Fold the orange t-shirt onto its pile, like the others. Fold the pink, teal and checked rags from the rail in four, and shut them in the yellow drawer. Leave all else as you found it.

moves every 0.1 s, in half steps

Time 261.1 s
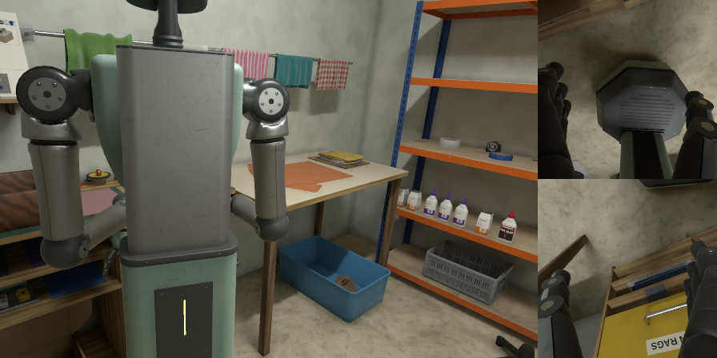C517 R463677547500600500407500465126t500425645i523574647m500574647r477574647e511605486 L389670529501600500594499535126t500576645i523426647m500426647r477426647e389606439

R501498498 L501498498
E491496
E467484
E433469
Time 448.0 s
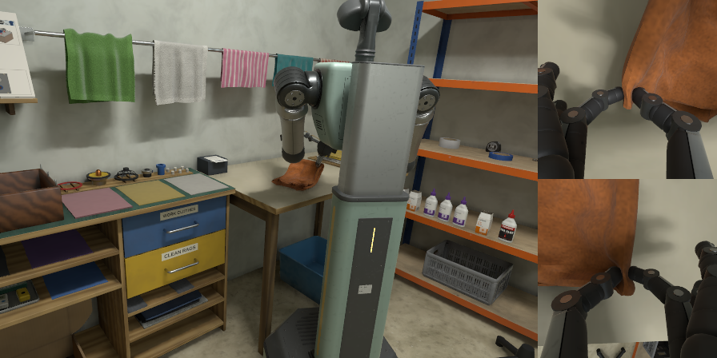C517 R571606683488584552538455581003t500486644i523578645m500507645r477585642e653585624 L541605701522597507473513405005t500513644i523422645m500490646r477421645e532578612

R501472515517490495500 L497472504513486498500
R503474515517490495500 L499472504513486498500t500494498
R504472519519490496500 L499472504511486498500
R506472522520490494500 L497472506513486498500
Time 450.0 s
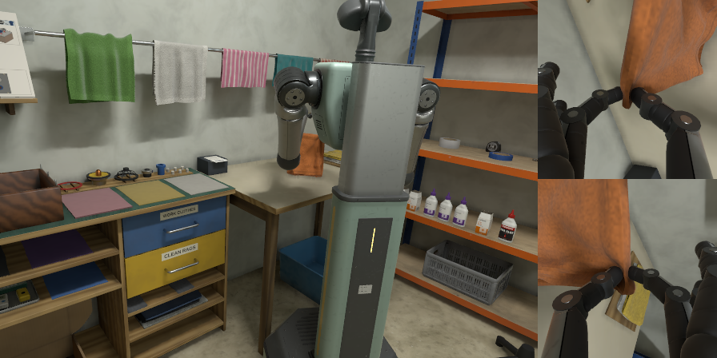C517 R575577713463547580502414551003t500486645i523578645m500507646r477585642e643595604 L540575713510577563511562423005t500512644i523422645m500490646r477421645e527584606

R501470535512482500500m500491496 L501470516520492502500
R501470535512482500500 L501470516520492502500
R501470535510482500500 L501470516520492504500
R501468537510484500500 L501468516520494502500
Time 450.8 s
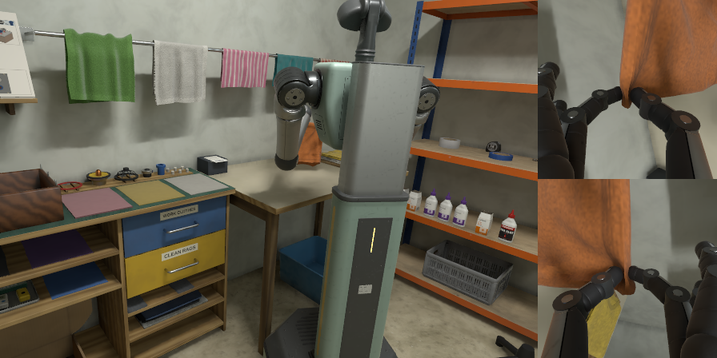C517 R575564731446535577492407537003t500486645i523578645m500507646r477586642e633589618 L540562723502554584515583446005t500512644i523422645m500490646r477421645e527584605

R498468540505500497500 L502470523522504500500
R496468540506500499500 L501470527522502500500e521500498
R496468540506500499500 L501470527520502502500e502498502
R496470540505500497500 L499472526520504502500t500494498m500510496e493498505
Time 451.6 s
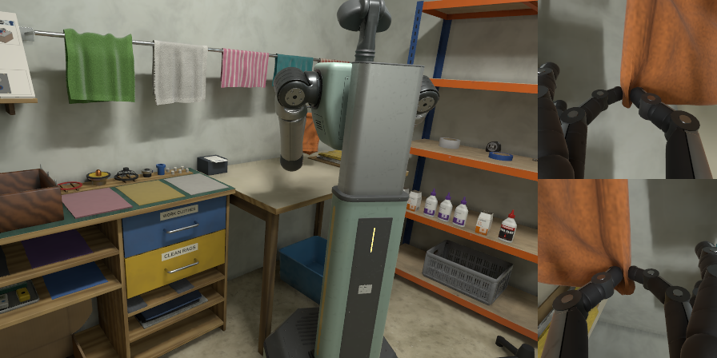C517 R574553748447532578488406531003t500486645i523578645m500507646r477586642e632579633 L541551734506531595512594469004t500511644i523422645m500490646r477421645e531584604

R500494500502500500500
hold
hold
hold
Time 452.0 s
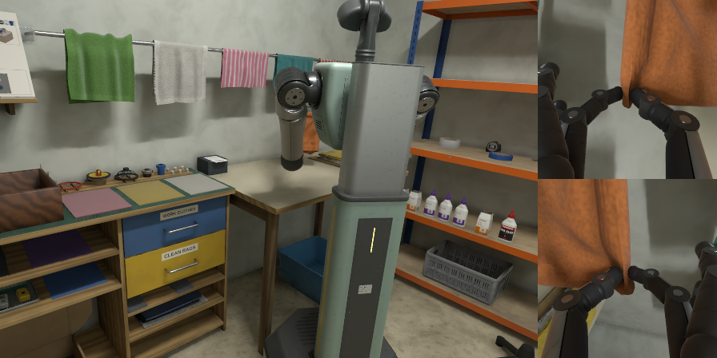C517 R574552748447532579489405530003t500486645i523578645m500507646r477586642e632579634 L541550734506530595512594469004t500511644i523422645m500489646r477421645e531584605

B500499501
B498492506
B496479515
B494464525
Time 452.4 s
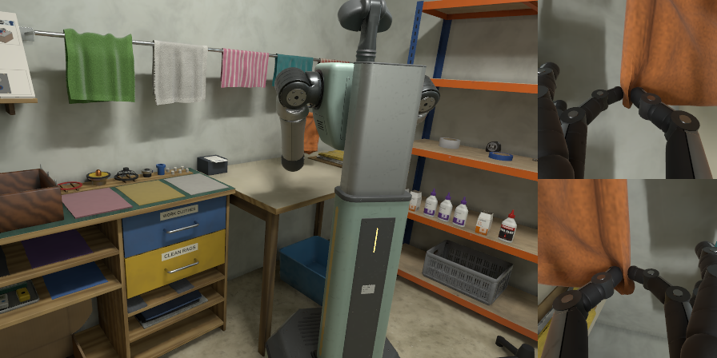C517 R573552748446532578488405530003t500486645i523578645m500507646r477586642e634579634 L540551734505531595513594469004t500511644i523422645m500489646r477421645e534584603

B492452534
B490445539
B490441542
B491440543
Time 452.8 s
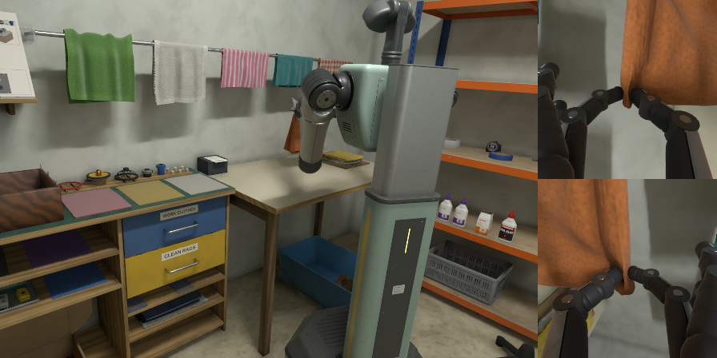C517 R575552747438531572485405529003t500486645i523578645m500507646r477586642e647579641 L544550729495530595515594471004t500511644i523422645m500489646r477421645e551584598

B491443541
B492451536
B493460530
B495473520
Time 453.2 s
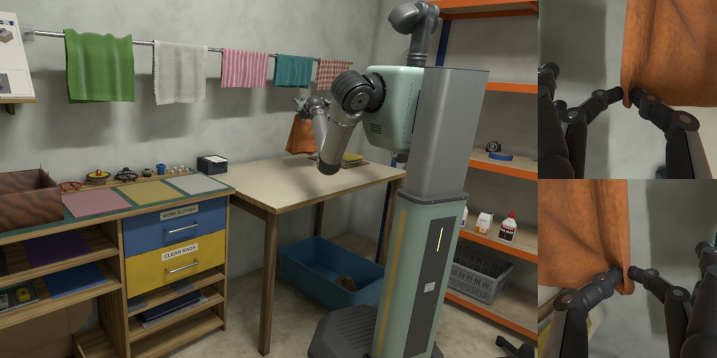C517 R576552746429531563482405527003t500486645i523578645m500507646r477586642e659579648 L547550724483530594519594473004t500511644i523422645m500489646r477421645e568584596

B498487509
B501494503
B503489501
B505477502
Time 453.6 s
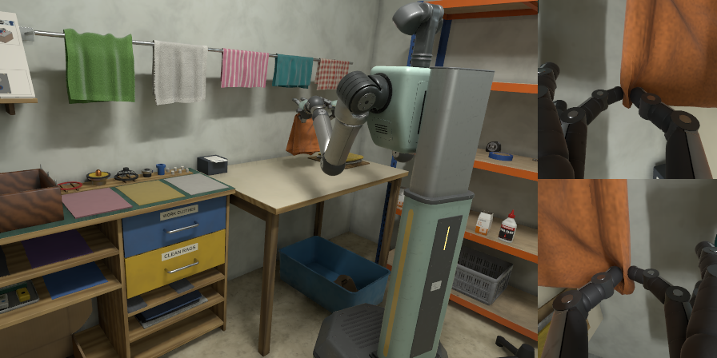C517 R575552746428532562481405526003t500486645i523578645m500507646r477586642e662579651 L547550724481530593520594473004t500511644i523422645m500490646r477421645e572584597

B507465503
B509455504
B512446505
B514441505
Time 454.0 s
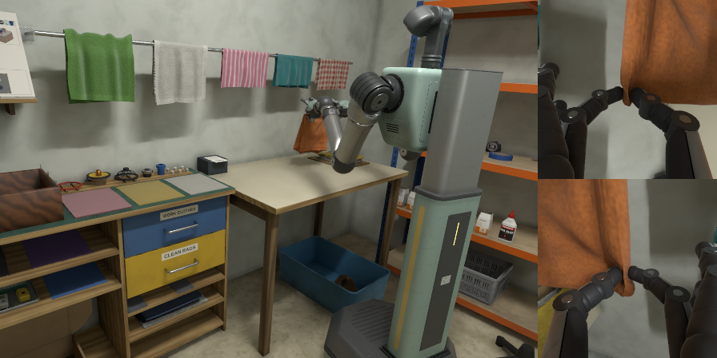C517 R589552757428531561481405526003t500486645i523578645m500507646r477586642e676579663 L561550735480530593520594474004t500511644i523422645m500490646r477421645e586584607

B514438506
B514437506
L500496496 B514437506
B514437506
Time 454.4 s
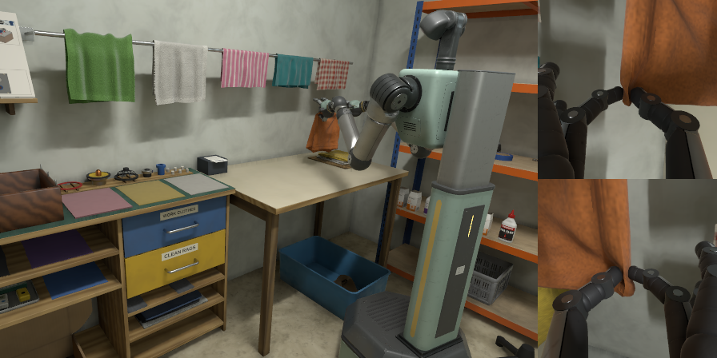C517 R605552772427532560480405526003t500486645i523578645m500507646r477586642e696579681 L577550749479530593520594474004t500511644i523422645m500490646r477421645e607584624

B513442505
B512448504
B510456504
B508464504
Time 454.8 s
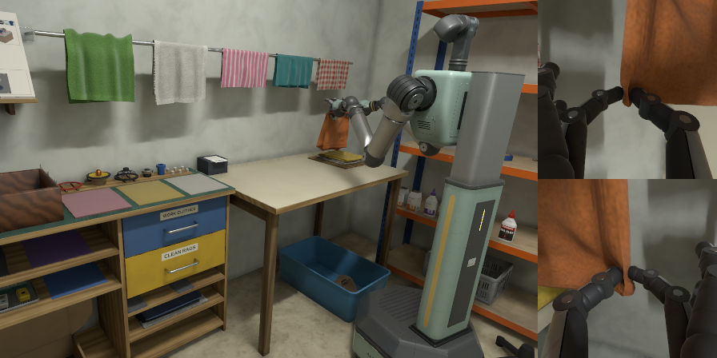C517 R622553788426532559480405526003t500486645i523578645m500507646r477586642e712579697 L594551765477531592521594474004t500511644i523422645m500490646r477421645e625584639

B505475503
B503487501
hold
hold
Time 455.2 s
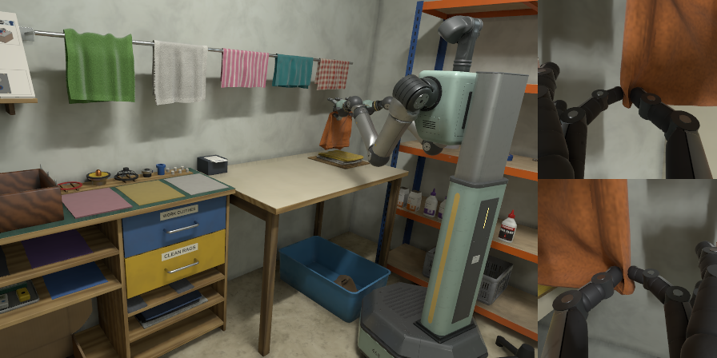C517 R628552793425531558480405525003t500486645i523578645m500507646r477586642e717579701 L600550770476531592521594474004t500511644i523422645m500490646r477421645e630584643

hold
hold
hold
hold
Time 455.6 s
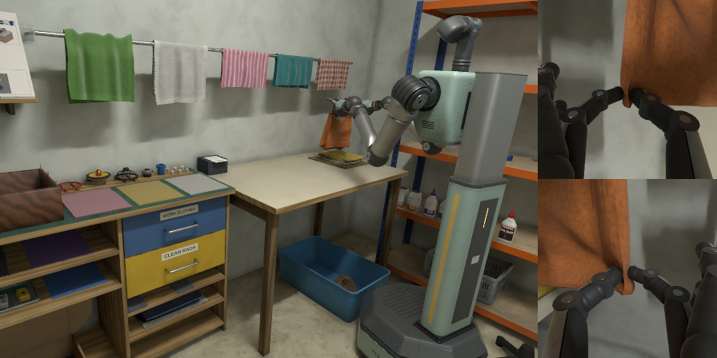C517 R627552793425532559480405525003t500486645i523578645m500507646r477586642e717579701 L600550770477530592521594474004t500511644i523422645m500490646r477421645e630584643

hold
hold
hold
hold
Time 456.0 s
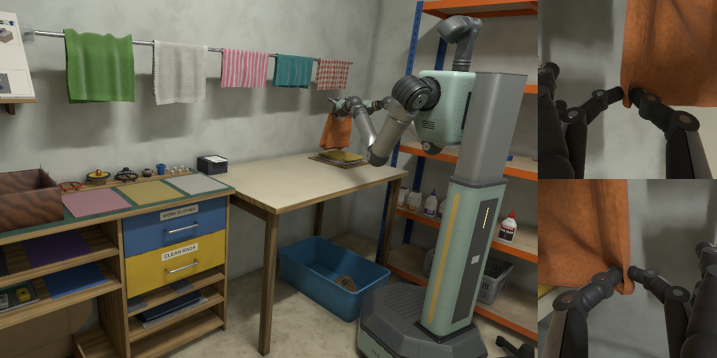C517 R627552793425532559480405525003t500486645i523578645m500507646r477586642e717579701 L600550770477530592521594474004t500511644i523422645m500490646r477421645e630584643

hold
hold
hold
hold
hold
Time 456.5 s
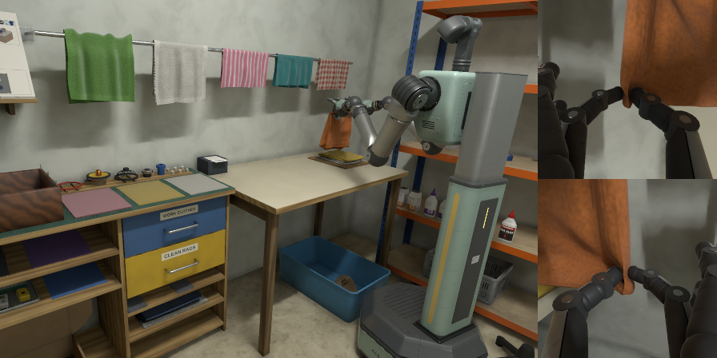C517 R627552793425532559480405525003t500486645i523578645m500507646r477586642e717579701 L600550770477530592521594474004t500511644i523422645m500490646r477421645e630584643

hold
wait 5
R501498507 L501498507
R502498517 L502498517
R503498527 L502498526
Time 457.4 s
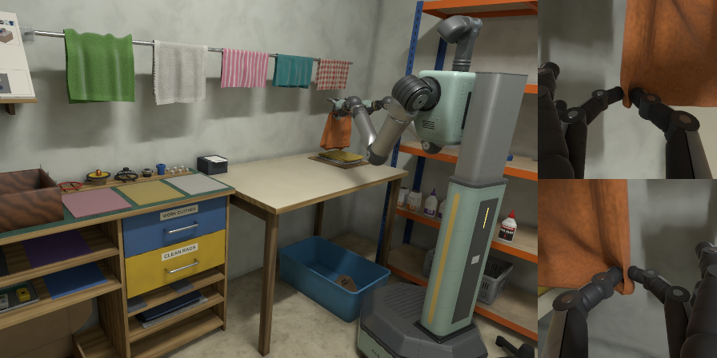C517 R627552796425532559480405525003t500486645i523578645m500507646r477586642e717578703 L600550772476531592521594474004t500511644i523422645m500490646r477421645e630583644

R501498532 L503498531502498501500
R500498534 L502498533
R498498533 L500498530
R498498533503498499500 L497500530e484480521
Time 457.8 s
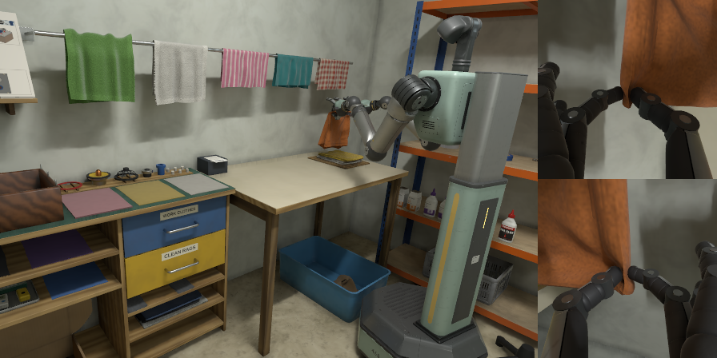C517 R627553804425532558480405525003t500486645i523578645m500507646r477586642e717575707 L600551780476530592521595475004t500511644i523422645m500490646r477421645e629580649

R497498530 L497500530500498500500e472480519
R497500530 L495500529e478480520
R494498531 L495500529
R493498530 L494500528503498499500
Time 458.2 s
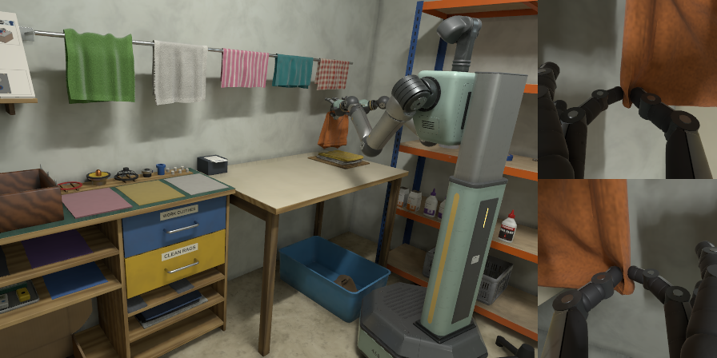C517 R626553811425531558479405524003t500486645i523578645m500507646r477586642e716570711 L599551788475530592521594475004t500511644i523422645m500490646r477421645e625576653

R494500528 L494500528
R491500529 L494502528
R491500529 L491502529
R489500528503498499500 L489502528
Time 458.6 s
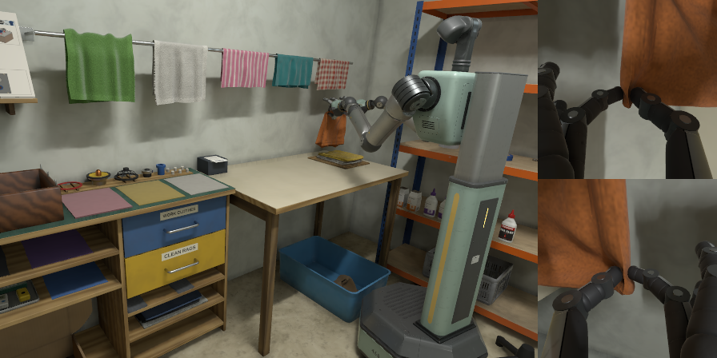C517 R624554819425531558479405524003t500486645i523578645m500507646r477586642e715565715 L597552795474529592522595476004t500511644i523422645m500490646r477421645e625571657

R489502528 L489502528502498501500
R489500528 L490502526
R489498528 L490502526
R488502526 L487502527
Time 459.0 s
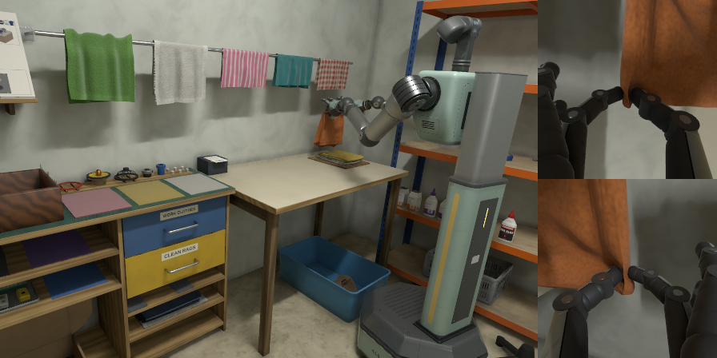C517 R622555826425531558479405523003t500486645i523578645m500507646r477586642e713558720 L595553802473529592521595477004t500511644i523422645m500490646r477421645e624566662

R487504525 L486504526
R482504524 L484504525500498500500
R480504523 L483506523
R481504522 L482504520
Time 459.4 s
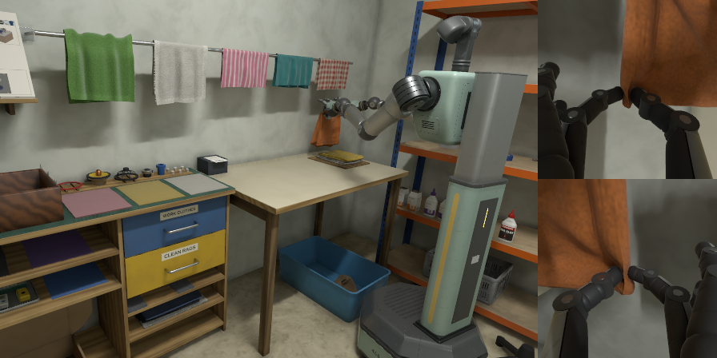C517 R619556831425531558479405523003t500486645i523578645m500507646r477586642e710550723 L592555807472529592521595477004t500511644i523422645m500490646r477421645e623559666

R483504518500500500500 L483504518
R486502513 L487502516
R492500507 L491502509
R496498500 L495500502
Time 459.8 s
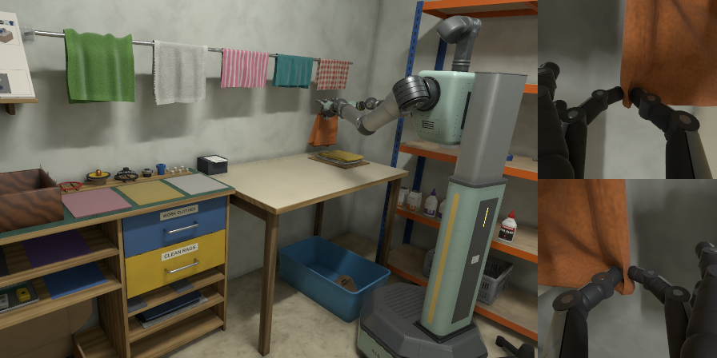C517 R616558836425531558478405523003t500486645i523578645m500507646r477586642e707540726 L589556812472529592521595476004t500511644i523422645m500490646r477421645e621554669

hold
hold
hold
hold
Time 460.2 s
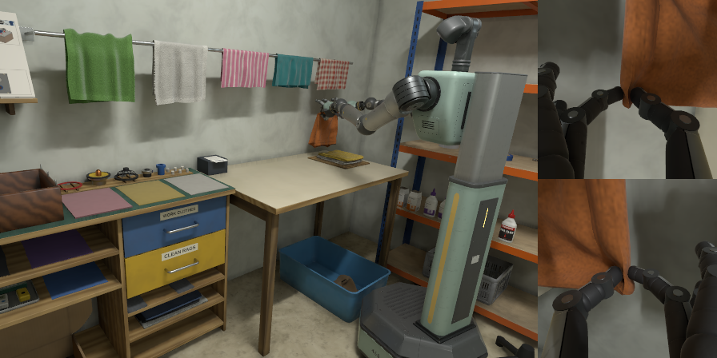C517 R616558836425531558478405523003t500486645i523578645m500507646r477586642e706540726 L589556812472529592521595477004t500511644i523422645m500490646r477421645e621553669

hold
R504496493
R506496489 L498496495
hold
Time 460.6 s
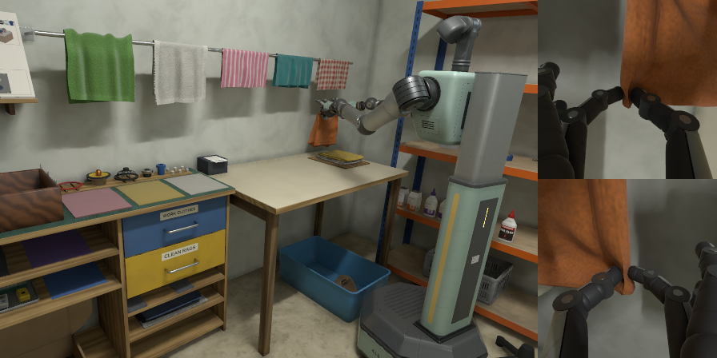C517 R616558836425531558478405523003t500486645i523578645m500507646r477586642e707541726 L589556812472529592521595477004t500511644i523422645m500490646r477421645e621553669

hold
hold
hold
hold
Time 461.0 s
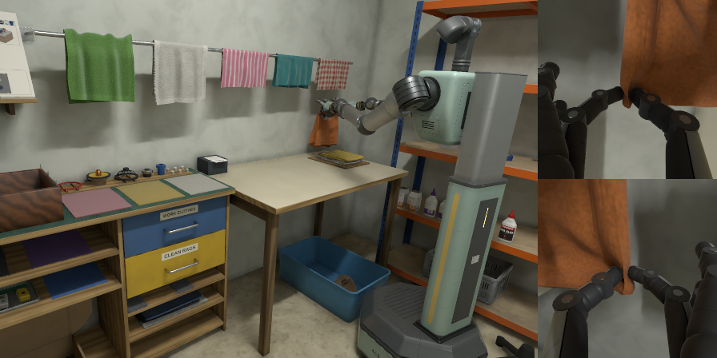C517 R616558836425531558478405523003t500486645i523578645m500507646r477586642e707541726 L589556812472529592521595477004t500511644i523422645m500490646r477421645e621553669

hold
hold
hold
hold
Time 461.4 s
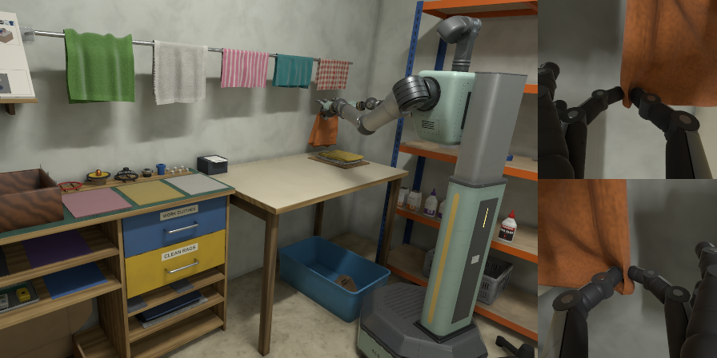C517 R616558836425531558478405523003t500486645i523578645m500507646r477586642e707541726 L589556812472529592521595477004t500511644i523422645m500490646r477421645e621553669

hold
hold
hold
hold
hold
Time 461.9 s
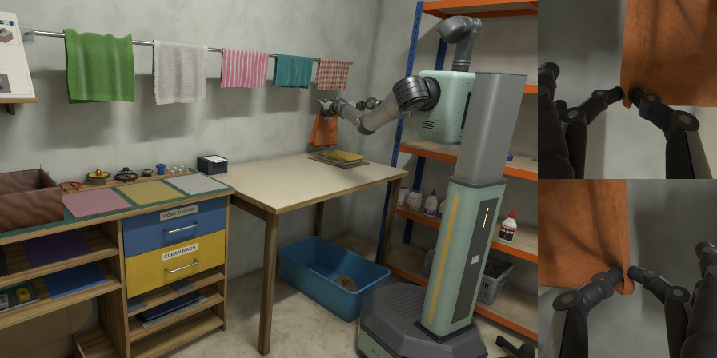C517 R616558836425531558478405523003t500486645i523578645m500507646r477586642e707541726 L589556812472529592521595477004t500511644i523422645m500490646r477421645e621553669

hold
hold
R501504494 L500506496
R501514494498498499500 L500516496
R502524492 L503524495498500499500
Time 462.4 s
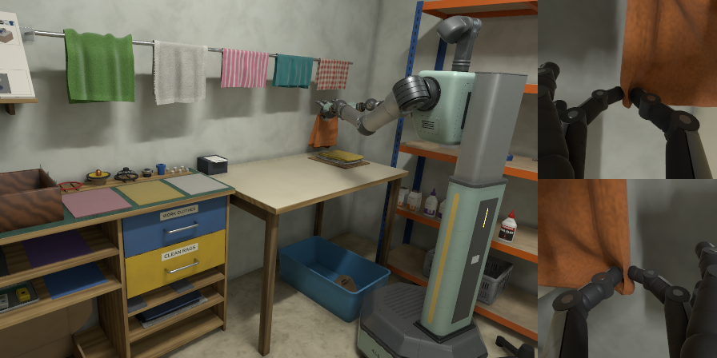C517 R616560836425532557478405524003t500486645i523578645m500507646r477586642e707541726 L589559812472529592522595476004t500511644i523422645m500490646r477421645e621554669

R502526492498500499500 L504528493496498498500
R503528490 L505528491
R504522489498500499500 L507526492498500499500
R508524486 L508524489
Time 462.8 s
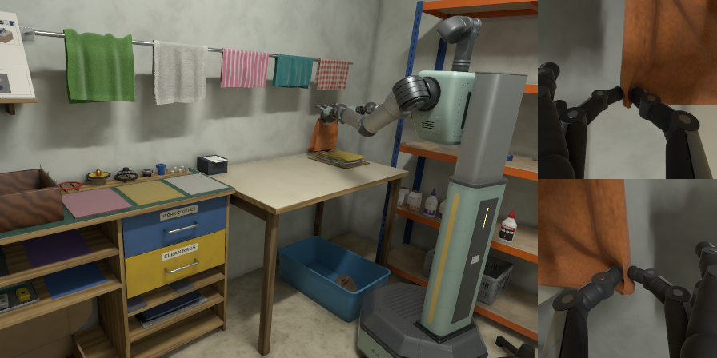C517 R616567835425533557477406525003t500486645i523578645m500507646r477586642e707542726 L590565811472531591523594474004t500511644i523422645m500490646r477421645e622555669

R510522485498500499500 L510522485499500497500
R515520481496498498500 L512520482
R519518478 L516520479498500499500
R521520475499500497500 L517520477
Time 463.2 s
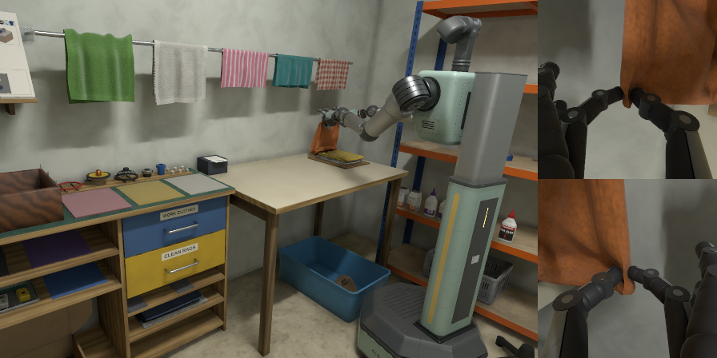C517 R620572832425535556476407527003t500486645i523578645m500507646r477586642e709548724 L593571808472533590524593473004t500511644i523422645m500490646r477421645e624560666

R521520475 L518520476498498499500
R521518475498500499500 L518518476498498499500
R520518477 L520516477498500499500
R520518477498500499500 L517520477e497518485
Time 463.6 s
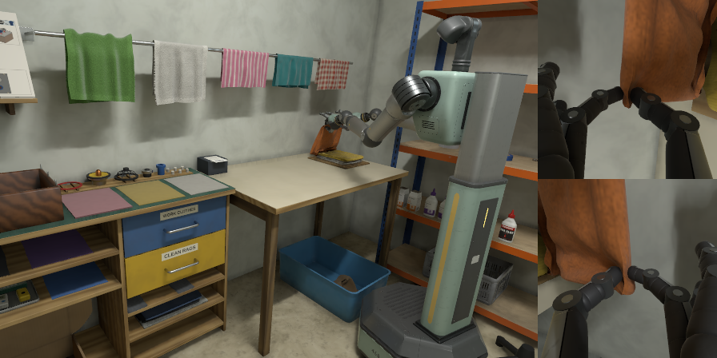C517 R623576827425536555475407528003t500486645i523578645m500507646r477586642e713558720 L597574804472534590525593472004t500511644i523422645m500490646r477421645e627566662

R517518477 L515520476499500497500e488516484
R516518479499498497500 L514518478e493514487
R516520479 L516520479496498498500
R516518479498498499500 L516520479
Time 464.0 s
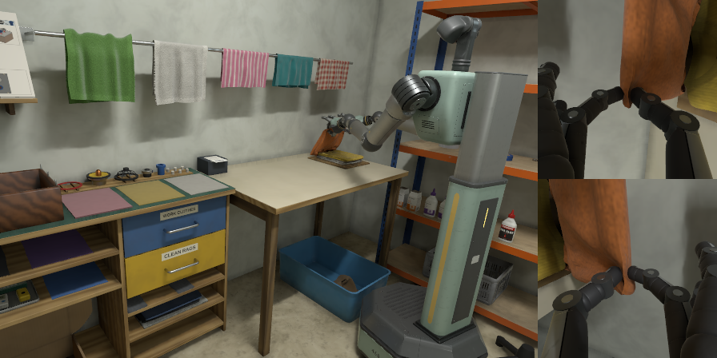C517 R627581823425538555474408528003t500486645i523578645m500506646r477586642e717564717 L600579800472536589526592471004t500511644i523422645m500490646r477421645e626571658

R516520479 L516518479
R518518480498500499500 L516518479498500499500
R518518480498500499500 L516520479
R518518480498498499500 L516520479498498499500
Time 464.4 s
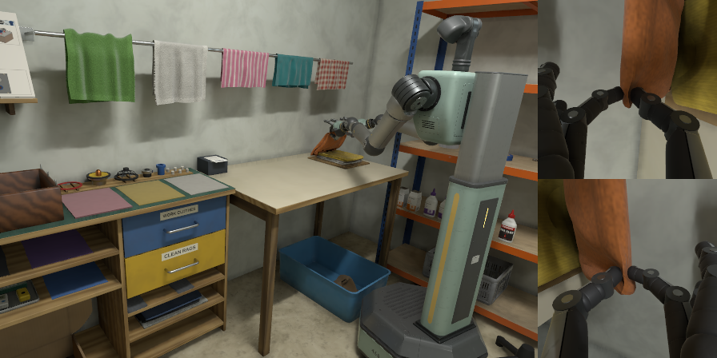C517 R631586819425539553473408530003t500486645i523578645m500506646r477586642e720569714 L604585795472537588527592470004t500511644i523422645m500490646r477421645e628575654

R516520479498498499500 L516520479498498499500
R516520479 L516516479
R516518479498500499500 L515520476498500499500
R516518479 L516518479498498499500
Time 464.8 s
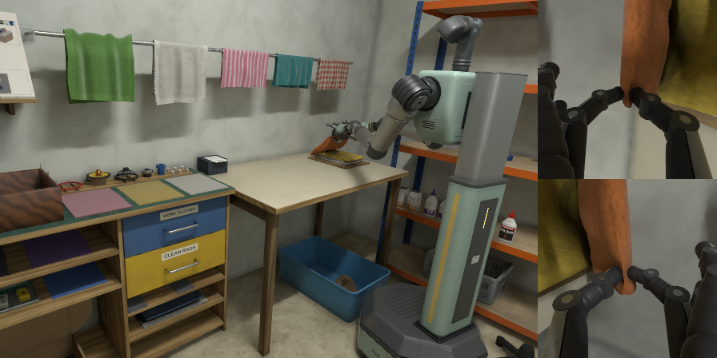C517 R634590816425540552472409531003t500486645i523578645m500506646r477586642e723573711 L607588792471538588527591469004t500511644i523422645m500490646r477421645e630578651

R517518477499498497500 L516520479498498499500
R516518479 L516516479499498497500
R518518480498500499500 L517520477
R516518479496500498500 L516518479498500499500
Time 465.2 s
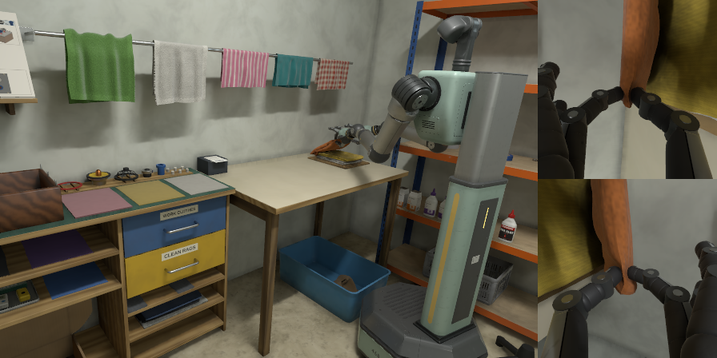C517 R638595811425542551471410532003t500486645i523578645m500506646r477586642e727577707 L611593788471540587529590468004t500512644i523422645m500490646r477421645e632581647

R516518479 L516518479e492508489
R516518479498498499500 L516518479498500499500e483508489
R516520479498498499500 L514520478496498498500e490508490
R515518481498500499500 L516518479
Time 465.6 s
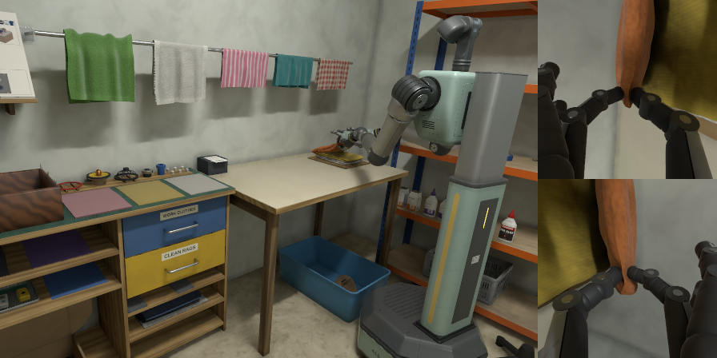C517 R641599807425544550470411533003t500486645i523578645m500506646r477586642e730580704 L615598784471542586530589467004t500512644i523422645m500490646r477421645e631584644

R516518479496500498500 L516518479498500499500
R518516480 L516518479498500499500
R516518479499498497500 L516518479497500496500
R516520479499498497500 L518518480
